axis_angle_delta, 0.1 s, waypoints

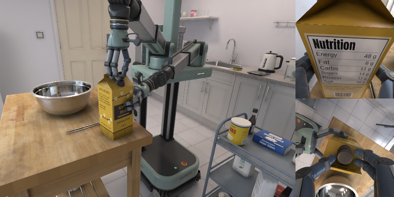R 435 -646 245, 0 0 -100, 54 -84 0, 38, tips 0 -28 145, 12 27 146, -12 27 146. L 407 -637 129, 20 -95 -23, -98 -21 0, 88, tips 0 54 146, 12 -51 147, -12 -51 147. Camera 984 -902 386, -77 53 -36, 56 83 5

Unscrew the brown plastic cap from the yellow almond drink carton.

right position: -0.1 0.0 0.1; rotation: 0.00 -0.01 -1.00 27.7; gripper: 3.9; thumb: 0.0 -0.1 0.1; index: 0.0 0.0 0.0; middle: 0.0 0.0 0.0
left position: -0.2 0.1 -0.2; rotation: 0.24 0.32 -0.92 0.5; gripper: 7.3; thumb: 0.0 -3.4 -0.4; index: 0.0 3.0 -0.3; middle: 0.0 3.0 -0.3
